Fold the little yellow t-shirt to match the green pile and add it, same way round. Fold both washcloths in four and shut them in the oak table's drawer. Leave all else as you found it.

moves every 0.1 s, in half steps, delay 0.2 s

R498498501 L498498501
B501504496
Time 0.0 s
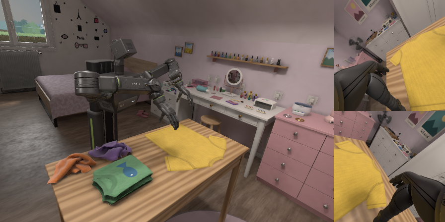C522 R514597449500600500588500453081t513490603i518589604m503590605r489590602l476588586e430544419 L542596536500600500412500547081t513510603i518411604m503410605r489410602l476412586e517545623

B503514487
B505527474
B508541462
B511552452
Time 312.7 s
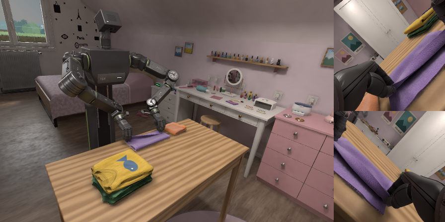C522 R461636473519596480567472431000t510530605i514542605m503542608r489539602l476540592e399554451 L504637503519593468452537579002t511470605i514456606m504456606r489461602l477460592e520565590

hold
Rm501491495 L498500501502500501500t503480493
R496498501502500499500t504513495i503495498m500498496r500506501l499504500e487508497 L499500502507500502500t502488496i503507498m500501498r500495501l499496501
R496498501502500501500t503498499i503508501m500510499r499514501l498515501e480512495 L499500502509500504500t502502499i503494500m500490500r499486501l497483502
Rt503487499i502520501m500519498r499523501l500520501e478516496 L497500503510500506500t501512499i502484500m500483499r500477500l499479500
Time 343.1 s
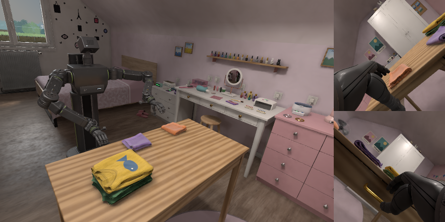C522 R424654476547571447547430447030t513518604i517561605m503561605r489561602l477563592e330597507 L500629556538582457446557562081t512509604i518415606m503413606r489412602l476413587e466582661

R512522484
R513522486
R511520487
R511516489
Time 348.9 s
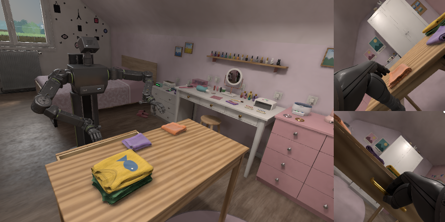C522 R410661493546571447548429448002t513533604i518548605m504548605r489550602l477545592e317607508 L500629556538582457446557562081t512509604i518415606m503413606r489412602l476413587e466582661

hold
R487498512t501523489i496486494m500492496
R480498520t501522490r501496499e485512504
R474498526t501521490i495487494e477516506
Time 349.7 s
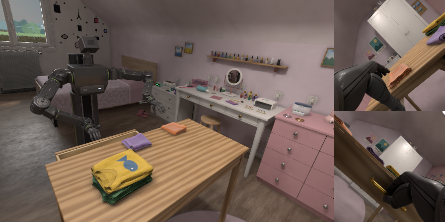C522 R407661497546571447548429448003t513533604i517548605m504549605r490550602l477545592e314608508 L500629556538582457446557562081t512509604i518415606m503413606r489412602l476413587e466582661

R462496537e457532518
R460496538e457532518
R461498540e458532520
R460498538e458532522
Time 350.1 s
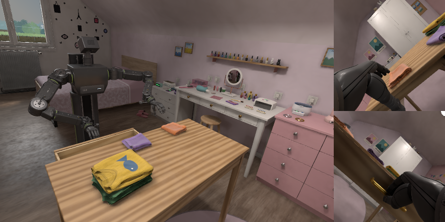C522 R403661501546571447548430448003t513533604i516548605m503548605r490550602l477545592e309613510 L500629556538582457446557562081t512509604i518415606m503413606r489412602l476413587e466582661

R460498538e459530524
R462498537e462526521
R464498535t502518492m501493497l502498499e466522520
R465498532e469518517
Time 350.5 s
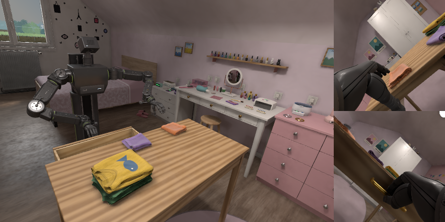C522 R398661507546571447548430448003t513533604i516548605m503548605r490550602l477545591e302617513 L500629556538582457446557562081t512509604i518415606m503413606r489412602l476413587e466582661

R465496532e471516516
R467496532e473516516
R467496532e473514516
R469498529e474514517
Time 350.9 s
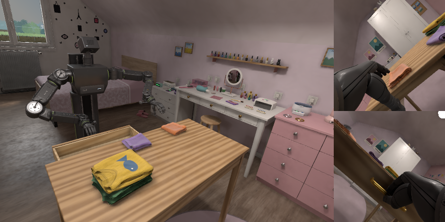C522 R394661511546571447548430447003t513533604i516548605m504549606r490550602l477545591e298621516 L500629556538582457446557562081t512509604i518415606m503413606r489412602l476413587e466582661

R470496527t501518492m500492496r500495498l500499500e476514517
R472498526e476514517
R473498524e478512516
R475498521e479512516
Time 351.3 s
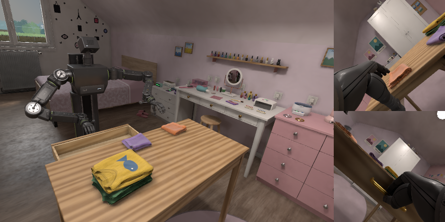C522 R391661515547571447548430447003t513533604i516548605m504549605r490550602l477545591e294623519 L500629556538582457446557562081t512509604i518415606m503413606r489412602l476413587e466582661

R476498519e479510516
R478498518e479512516
R479498516e481510515
R481498513e481510515
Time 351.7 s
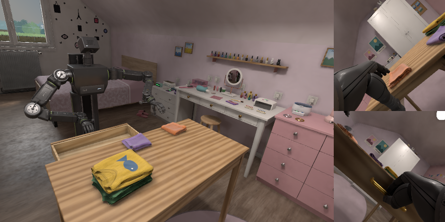C522 R389661518546571447548429448003t513533604i516548605m504549605r490550602l477545591e291625521 L500629556538582457446557562081t512509604i518415606m503413606r489412602l476413587e466582661

R484498510e483510515
R486498508
hold
hold
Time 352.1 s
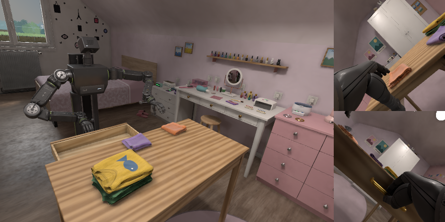C522 R387661519546571447548429448003t513533604i516548605m504549606r490550602l478545591e289627523 L500629556538582457446557562081t512509604i518415606m503413606r489412602l476413587e466582661

hold
Rt500513495i500490496m500494497r500496498l499499500
R492496502t500505499i500496499m500498499r500499500l500499500e494504508
Rt500499500i500501500m500501500r500501500l500501500e490508511
Rt500499500i500501500m500501500r500501500
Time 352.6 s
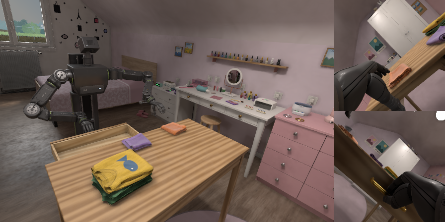C522 R387661520547571447548429448003t513533604i516548606m504549606r490550602l477545592e288627524 L500629556538582457446557562081t512509604i518415606m503413606r489412602l476413587e466582661

Rt500498500i500501500m500502500r500502500l500503500e489508513
R494494502t500498499i500501499r500502500l500503500
R491490506502500499500t500494500i500504499m500505499r500504499l499508500e485508514
R488484509502500501500t500488500i500510499m500509499r500508499l499513500e483506513
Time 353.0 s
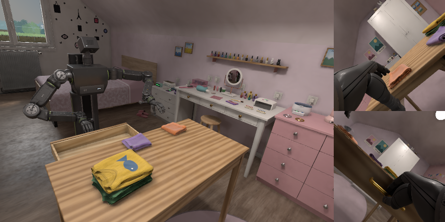C522 R386661520547571447547430447009t513531604i516552606m504552606r489553603l478547592e287628526 L500629556538582457446557562081t512509604i518415606m503413606r489412602l476413587e466582661

R483480515t500484501i501516499m500515499r500513500l499517500e479504514
R481476515t500481501i501517500m500516500r500517500l498519501e479502514
R482472517502500501500t500481500i501517500m500518500r500515501l500517500e480500512
R484470517t500480500i501514501m500518500r500517499l500515497e482502511
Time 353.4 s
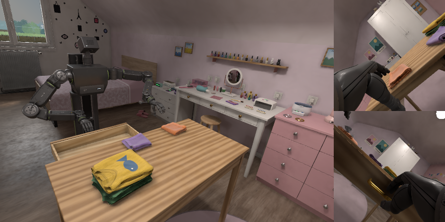C522 R385658521546572448548431446032t513518604i516563605m504563605r489563602l477562592e284629528 L500629556538582457446557562081t512509604i518415606m503413606r489412602l476413587e466582661

R490466515503500503500t500483499i501516500m500516500r500516500l501514495e488502509
R495464512505500505500t500488499r500511499l500511495e494504508
R500458508506500507500i500506499r500507500e500508508
R506454507508500508500e506512509
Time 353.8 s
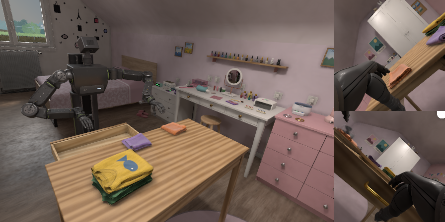C522 R383654524545573449549432445076t513496605i518584606m504584606r489583602l477580590e281629530 L500629556538582457446557562081t512509604i518415606m503413606r489412602l476413587e466582661

R511448503511500510500e515518510
R517442502511500510500e523522510
R520436499511500510500e536524509
R524430498511500510500e549532514
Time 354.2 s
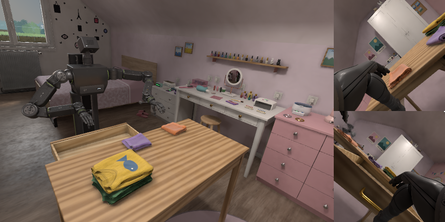C522 R384647525542578453552437442081t513492604i518585605m504587605r489588602l476587587e282631531 L500629556538582457446557562081t512509604i518415606m503413606r489412602l476413587e466582661

R530426496511500510500e565568557
R532428496511500510500e587602615
R522446496508500506500e575594618
Re550558586
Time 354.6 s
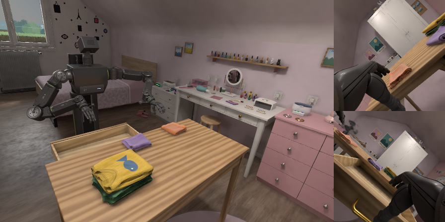C522 R388636524537583458555444438081t513492604i518585605m504587605r489588602l476587587e288636533 L500629556538582457446557562081t512509604i518415606m503413606r489412602l476413587e466582661

hold
hold
hold
hold
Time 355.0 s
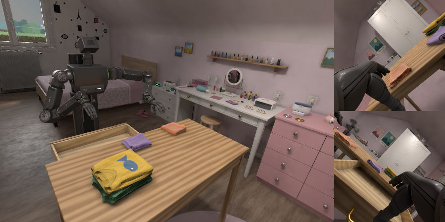C522 R390631524535585461556447436081t513492604i518585605m504587605r489588602l476587587e298647548 L500629556538582457446557562081t512509604i518415606m503413606r489412602l476413587e466582661

R512494492e521504501 L501498496t500495501i500502500m500504500r500505500l500504502
R529490486e544510511 L506500490i500502500
R550486476e571518524 L510500485t500494501m500504500r500505500
R563484471499500498500e583516523 L514502482t500497500i500499499m500503500r500503500
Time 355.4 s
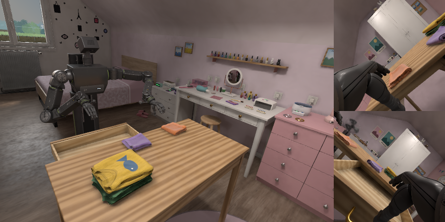C522 R391631523535585460556447437081t513492604i518585605m504587605r489588602l476587587e298648549 L500629555538582457446557562078t513507604i517417606m503414606r490414602l477415588e466582660

R574484466 L515502479i500497499
R579484462497500497500 L517502477498500499500i500496499
R586486458 L518504474t500496501i500495499
R591488455495500497500 L517506473t500501500i500494499l500498499
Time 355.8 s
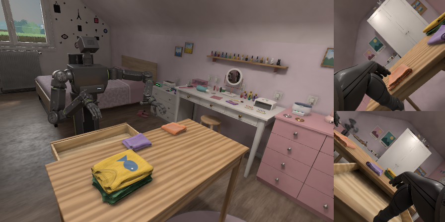C522 R401629518535585460556447437081t513492604i518585605m504587605r489588602l476587587e310650551 L502629552538582457446557562070t513502605i517421607m503418606r490418602l476417588e467582658

R597490451 L519508472t500501500i500498499l500501500
R600492450497500497500 L521508471i500500499e502504462
R602494448497500495500 L521508471498500499500i500500499l501500500e501504465
R602496448e575462471 L521510471l500500501
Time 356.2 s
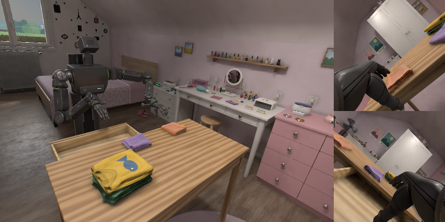C522 R416627511536584458555445437081t513492604i518585605m504587605r489588602l476587587e323648548 L506631548538581456446558561071t513502605i517418606m503418606r490418602l477417588e467584653

R602500448497500495500e565452458 L521510471
R600506448e557440443 L520514474499500498500t500499500i501493498
R595514445497500497500e552434438 L520514474t500492501i500497499m500502500
R591522444497500497500e551438451 L518516476t500485501i500501500m500504500
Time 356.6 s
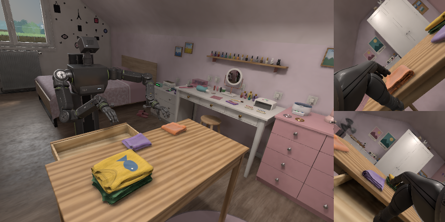C522 R432627503537582457554443438081t513492604i518585605m504587605r489588602l476587587e336642544 L510632543538581455447559561070t513502605i517421607m503418606r490418602l477418589e467584647

R585530446497500497500e554446471 L518516476t501484501i500504501m500505500
R580536450 L517516479498498499500t501487500m500504500
R572538454497498497500 L516516481t500512499i501494498m500497500
R565538458 L514516484i500494498
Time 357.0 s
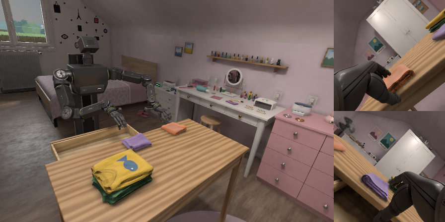C522 R447631494538581456554442439081t513492604i518585605m504587605r489588602l476587587e345633536 L513635539539581456447559561053t513488606i517424608m503422606r490418602l477419590e467586642

R556536462 L512512484499500498500i500495498
R546530469497500497500e547460504 L509512487i500496498
R529520478e533468499 Lt500502499i500496498
L501502496i500496498
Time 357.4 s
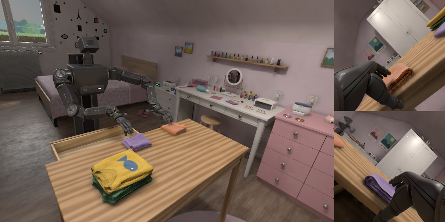C522 R458637487539581456554441440081t513492604i518585605m504587605r489588602l476587587e353627537 L516638536540580455447560560068t513501605i517421607m503419606r490418602l477419590e466589638

Lt500496501i500495499m500501500
Lt500489501i500499500m500504500
Lt500483501i500503501m500505500
Lt500485500
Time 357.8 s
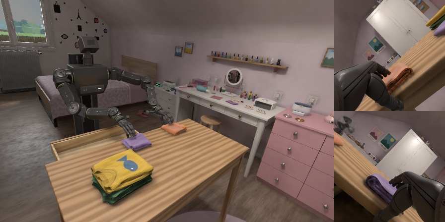C522 R461639485540580455553440440081t513492604i518585605m504587605r489588602l476587587e357623537 L516639536540580455447560560069t513501605i517419607m503419606r490418602l477419590e465590637

R498502501 L498500501t500509499i500499499m500497500
R498508499 L500504500t500515499i500496498
R499514498e505492495 L500510500t500516499
R499520498e504490493 L499516498t500507499i500498499
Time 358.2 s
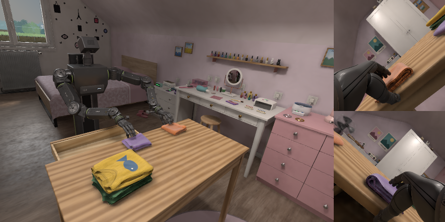C522 R461639485540580455553440440081t513492604i518585605m504587605r489588602l476587587e357623536 L517639536540580455447560560058t513492606i517422607m503422606r490418602l477419589e465590636

R501524496e507488494 L499520498
R499528496 L499522498t500499500
R501526496 L499522498t500499500
R501522498 L498518499
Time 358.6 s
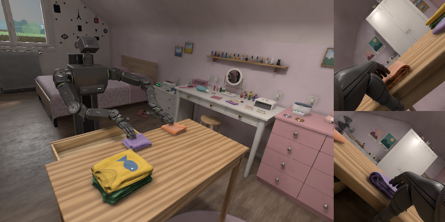C522 R462642485540580455553440440081t513492604i518585605m504587605r489588602l476587587e357622536 L517642535540580455447560560072t512503605i517419606m503419606r490418602l477419589e465592636

R499516498e508490500 L498512499
hold
Li501501500
Rm499500500 Li501501500
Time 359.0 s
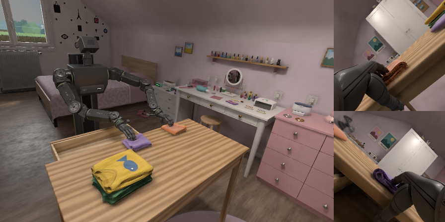C522 R462646484540579454553439441081t513492604i517586605m504587605r489588602l476587587e358622536 L517645535540580455447560560071t513502605i517418605m503419605r490418602l477419589e464595635

Ri501501500
R499504498502500501500 Lm500501500
Rm500499500
Li501502500
hold
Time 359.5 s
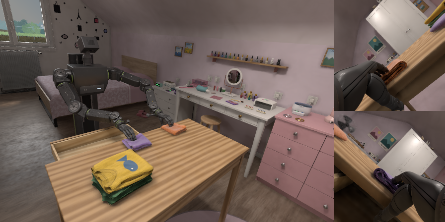C522 R462646484540579454553439441081t513492604i518588605m503588605r489588602l476587587e358621536 L517645535540580455447560560071t513502605i518418605m503418605r490418602l477419589e464595634

R498502499t500505501i500498501m500496501r500497500l500498501 Lt500498500i500504500m500503500r500503500l500503501
R496502501t500511501i500492501m500491501r500492500l501494503 L498500501500500500500t500493500i500509500m500509500r500508500l500508502
R494500502500500500500t500514501i500488501m500487501r500488500l501491504 L496498501t500489499i500514500m500512500r500512500l500512502
R493500504t500511500i500489500m500488500r500488500 L495498503t500490499i500514500m500512500r500512500l500505500
R491500506t500509500i500502500m500488500r500487500l500491503 L493498506500500500500t500490500i500509501m500512500r500511500
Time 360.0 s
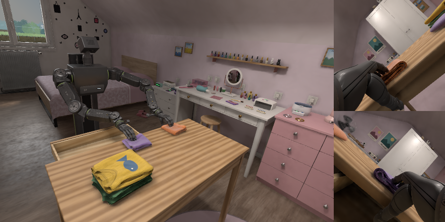C522 R462646484540579455553439440078t513496605i517587605m503587605r489586602l476585588e359621536 L517645535540580455447561560068t513500605i518420605m503420605r490420602l477424591e464595634

R491500506500500500500t499500500i500499500m500499500r500497500l500499500 L493500506t500498500i500504500m500501500r500506500l500500499
R491500506t500508500i500493501m500496500r500496500l500499501 L493500506499500498500t500493500i500507500m500503500r500505500l500502500
R491498505t500513499i500487501m500494500r500497500 L493500506t500497500i500505500m500500499r500504500l500503500
R491498505500500500500t501517498i500488500m500492500r500497500 L493498506i500506500m500501500r500505500
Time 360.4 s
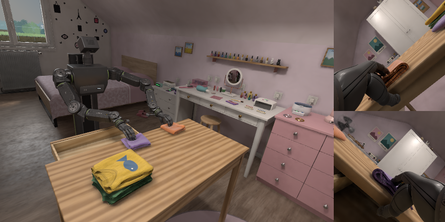C522 R462645485541579454552439441064t513507605i517586605m503580605r489577602l477575591e357622536 L517644536541579454448561559049t513489604i518427605m503427605r490430602l477430591e464595635

R491496506i500490500r500497501 L493498506498500501500t500498500i500503500m500501500r500503500l499500500
R491496506499500498500t500514498i500490500m500493500r500497501l500498500 L493498506t500493499i500506500m500503500r500503500
R491494506t500515498i500490500m500493500l500497500 L493498506t500491499i500507500m500503500
R491494506i500490500r500498500 L493496506499500498500t500502500i500505500m500505500r500504500l500501500
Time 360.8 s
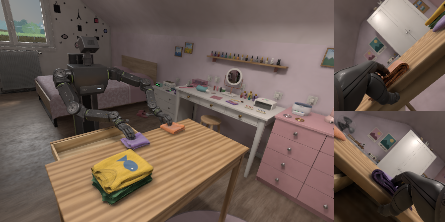C522 R461645485541578454552438442055t513511605i517579606m503578605r489577602l477576591e356623535 L516644536541578454448562559046t513486604i518428605m503427605r489431602l477433592e465595637

R491494506t501515497i500490500m500493499l499498500 L493496506i500505500m500505500
R493496504500500500500t500511498m500494500l499497500 L493498504i500505500m500505500
Rt500504499i500495500l500496500 Lm500505500
Rt500503500m500495500r500499500l500496500 Lt500494500i500503500m500501500r500503500l500502500
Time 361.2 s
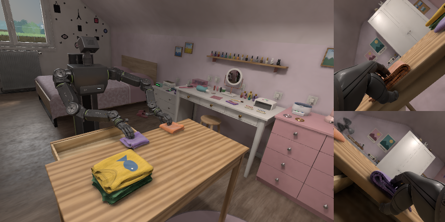C522 R460644487542578453552437442045t513516604i517573605m503574605r489576602l477573591e355624535 L516643537542578453449563558040t513483604i518431605m503430605r489433603l476433592e465595638

Rt499491501i500495500m500494500r500492500l500499500 Lt500500501m500502500r500501500l501500500
Rt499490501i500494500m500494500r500493500l500501500 L496500501t500497500r500504500l500503500
R498500501t499490501i500493500m500494500 Lt500503500i500503500m500504500r500501499l500499500
Rt500497500i500493500m500494500r500497500 Li500504500
